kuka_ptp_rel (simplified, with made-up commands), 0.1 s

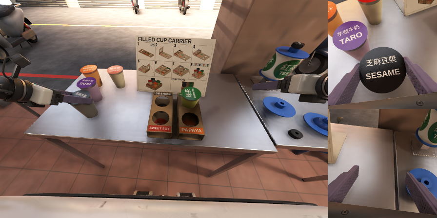R joints 111 93 -104 129 -121 62 50, 496 -411 986, 74 -8 -67, -11 -99 0, 101. L joints 108 94 -108 120 -96 50 8, 484 381 923, 61 -23 -76, -35 -94 0, 87. Torso joints 301. Base. Camera 147 3 1265, 64 2 -77, 3 -100 0

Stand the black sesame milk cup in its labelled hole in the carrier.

R: PTP_REL {A1 0.01, A2 -0.04, A3 0.00, A4 0.02, A5 -0.02, A6 0.04, A7 0.05}
L: PTP_REL {A1 0.33, A2 -2.20, A3 1.47, A4 1.37, A5 -0.19, A6 1.35, A7 2.79}
L: GRIP(83.6)
